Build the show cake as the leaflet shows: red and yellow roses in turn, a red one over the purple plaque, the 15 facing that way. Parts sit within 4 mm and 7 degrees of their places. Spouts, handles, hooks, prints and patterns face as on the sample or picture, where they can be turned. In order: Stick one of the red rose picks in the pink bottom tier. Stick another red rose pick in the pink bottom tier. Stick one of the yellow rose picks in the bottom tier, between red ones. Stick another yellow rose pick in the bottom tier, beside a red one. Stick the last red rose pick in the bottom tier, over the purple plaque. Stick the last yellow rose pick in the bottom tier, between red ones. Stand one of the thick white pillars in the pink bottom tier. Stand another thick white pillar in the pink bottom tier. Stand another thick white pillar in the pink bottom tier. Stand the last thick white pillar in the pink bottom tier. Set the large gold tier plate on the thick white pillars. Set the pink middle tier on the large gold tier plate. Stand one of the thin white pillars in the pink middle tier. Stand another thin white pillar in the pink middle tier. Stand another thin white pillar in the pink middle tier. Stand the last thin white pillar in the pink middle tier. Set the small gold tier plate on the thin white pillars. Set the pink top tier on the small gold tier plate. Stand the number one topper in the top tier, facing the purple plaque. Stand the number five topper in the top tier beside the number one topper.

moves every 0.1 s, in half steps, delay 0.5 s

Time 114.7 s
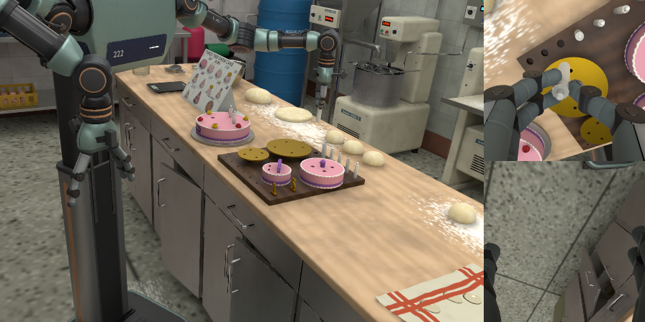C524 R434619465500600500554500584126t500425646i512574647m488574647e372511457 L582629666501600504493505400004t500511644i512489646m488490646e504575682

B484478552
B481474561
B479471568
B479470570
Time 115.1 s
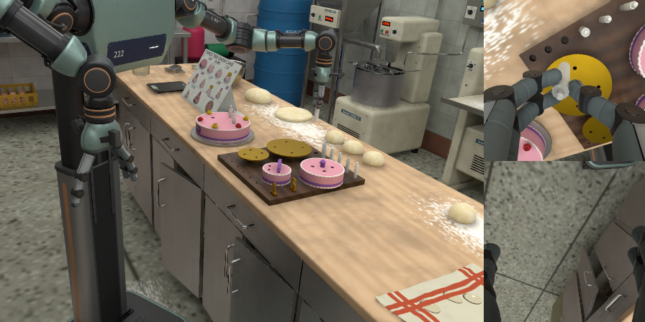C524 R436619466500600500551500586126t500425646i512574647m488574647e373511456 L579630670500600504495504400004t500511644i512489646m488490646e502575683

B478469573
B478470572
B480472567
B482475561
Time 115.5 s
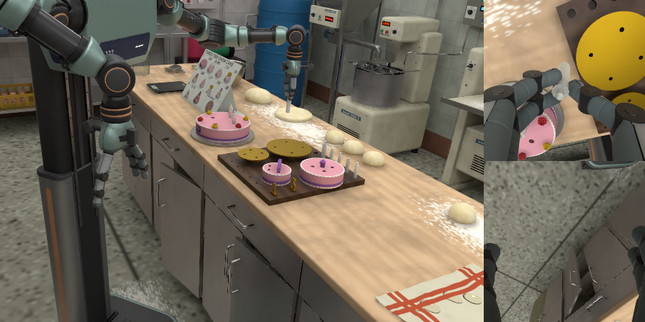C524 R444619468500600500536500593126t500425646i512574647m488574647e382511448 L551629693500600504512504401004t500511644i512489646m488490646e476575692

L498498499502500501500 B484478553
B487483541
B491488529
B496494515
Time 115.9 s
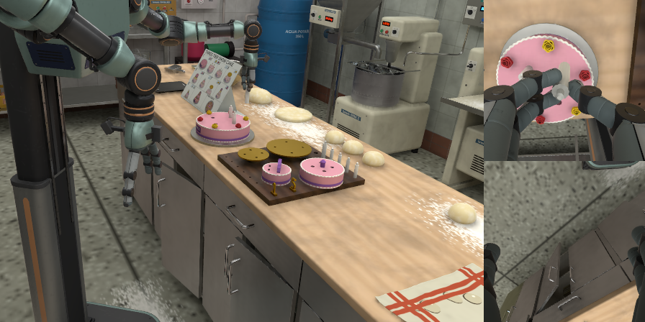C524 R455619472500600500515500599126t500425646i512574647m488574647e400510440 L510629715499600504533504406004t500511644i512489646m488490646e437575698

hold
hold
hold
hold
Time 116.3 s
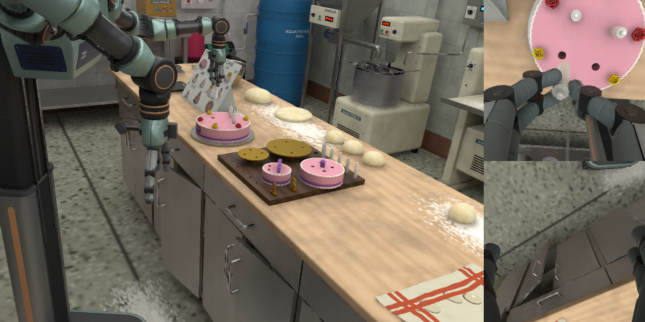C524 R461619475500600500500500600126t500425646i512574647m488574647e413510436 L480629724498600504547505412004t500511644i512489646m488490646e408575696

hold
hold
Li500521489m500517492
hold
